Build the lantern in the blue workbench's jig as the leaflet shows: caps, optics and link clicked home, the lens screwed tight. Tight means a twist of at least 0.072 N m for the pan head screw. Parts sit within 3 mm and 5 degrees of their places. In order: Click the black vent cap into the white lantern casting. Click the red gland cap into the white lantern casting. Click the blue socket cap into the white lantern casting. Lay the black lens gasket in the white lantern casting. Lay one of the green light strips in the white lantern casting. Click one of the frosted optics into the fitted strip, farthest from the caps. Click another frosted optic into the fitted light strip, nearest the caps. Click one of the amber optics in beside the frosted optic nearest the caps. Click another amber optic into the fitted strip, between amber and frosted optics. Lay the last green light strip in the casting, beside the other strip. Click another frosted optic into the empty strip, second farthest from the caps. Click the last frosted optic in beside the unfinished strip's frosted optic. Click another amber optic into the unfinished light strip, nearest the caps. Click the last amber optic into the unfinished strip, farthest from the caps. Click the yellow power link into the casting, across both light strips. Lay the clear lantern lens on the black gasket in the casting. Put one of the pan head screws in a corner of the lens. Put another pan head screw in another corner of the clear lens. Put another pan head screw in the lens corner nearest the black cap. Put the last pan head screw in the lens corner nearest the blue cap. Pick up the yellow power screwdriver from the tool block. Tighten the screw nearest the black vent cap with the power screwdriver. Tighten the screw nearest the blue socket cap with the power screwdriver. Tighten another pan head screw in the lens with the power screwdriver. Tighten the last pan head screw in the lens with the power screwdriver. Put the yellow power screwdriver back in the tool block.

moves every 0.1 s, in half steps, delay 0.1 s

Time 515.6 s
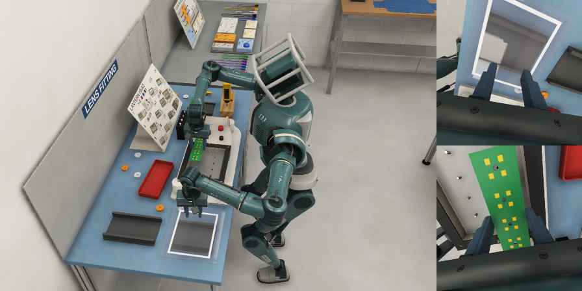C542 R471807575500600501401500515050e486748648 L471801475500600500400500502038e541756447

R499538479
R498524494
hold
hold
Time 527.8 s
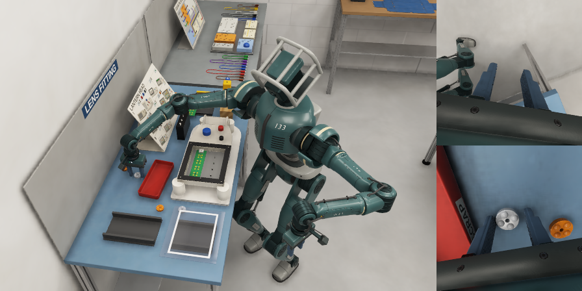C542 R396840565500600500401500516046e449770616 L562801436499600500423500437038e634756460

R500500500500500500460
R500500500500500500460
R500500500500500500460
hold
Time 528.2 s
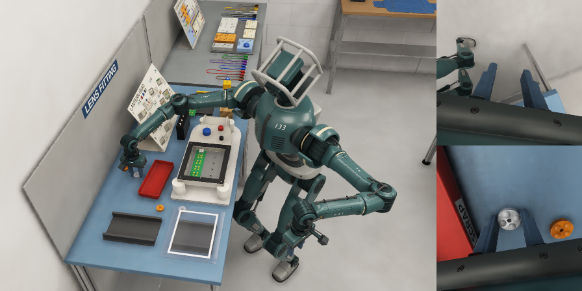C542 R396840565500600500401500516033e449770616 L562801436499600500423500437038e634756460

hold
hold
R500484500e498488501
R504468501e500476511
R531450493500494500500
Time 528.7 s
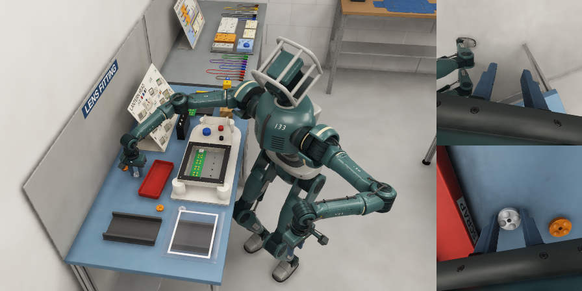C542 R396838565500600500401500516033e449769616 L562801436500600500423500437038e634756460

R562442488500486500500
R581440483500480500500
R589444482499478498500
R593446481499478498500
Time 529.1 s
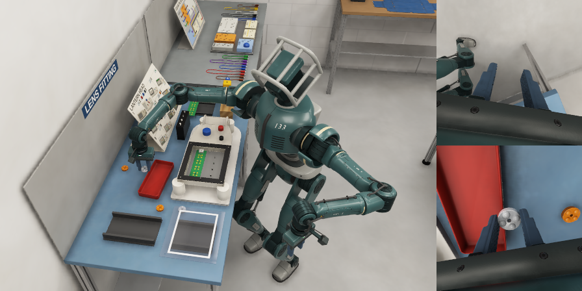C542 R410825563499600500400499505033e449762625 L563801436499600500423500437038e634756460

R595450480501476497500
R599452479501476497500
R599456479499476498500
R601460480499476498500
